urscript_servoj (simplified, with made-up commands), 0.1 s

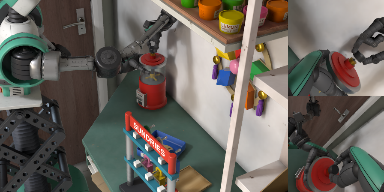R joints 88 14 -54 50 98 -99 -69, 568 -41 287, 1 1 -100, -30 95 1, 14, tips 15 26 124, 15 64 126, 7 45 63, -11 43 56, -22 42 51. L joints 33 11 -58 101 -48 -71 156, 566 -39 199, 85 -51 -15, -52 -85 -2, 96, tips 14 14 122, 21 -111 120, 4 -110 124, -13 -110 120, -28 -104 102. Torso joints 280. Base. Camera 72 -1568 1147, 24 79 -57, 96 -29 0
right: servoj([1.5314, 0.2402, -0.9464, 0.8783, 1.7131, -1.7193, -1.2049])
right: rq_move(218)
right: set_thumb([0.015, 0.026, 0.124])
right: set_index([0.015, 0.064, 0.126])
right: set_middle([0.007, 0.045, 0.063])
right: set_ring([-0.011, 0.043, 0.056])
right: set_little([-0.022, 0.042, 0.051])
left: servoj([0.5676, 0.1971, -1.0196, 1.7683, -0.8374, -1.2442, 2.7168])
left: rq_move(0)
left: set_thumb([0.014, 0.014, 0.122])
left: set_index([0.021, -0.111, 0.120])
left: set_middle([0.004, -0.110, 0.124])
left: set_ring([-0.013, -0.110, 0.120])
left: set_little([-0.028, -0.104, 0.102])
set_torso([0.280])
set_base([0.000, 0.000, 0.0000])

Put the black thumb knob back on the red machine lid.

right: servoj([1.5320, 0.2387, -0.9468, 0.8757, 1.7128, -1.7194, -1.2058])
right: rq_move(255)
right: set_thumb([0.016, 0.040, 0.121])
right: set_index([0.017, 0.049, 0.121])
right: set_ring([-0.010, 0.043, 0.056])
left: servoj([0.5667, 0.1955, -1.0145, 1.7750, -0.8303, -1.2477, 2.7079])
left: rq_move(4)
left: set_thumb([0.013, -0.011, 0.126])
left: set_index([0.020, -0.107, 0.121])
left: set_middle([0.006, -0.094, 0.126])
left: set_ring([-0.013, -0.101, 0.123])
left: set_little([-0.029, -0.101, 0.104])
set_base([0.000, 0.000, 0.0001])
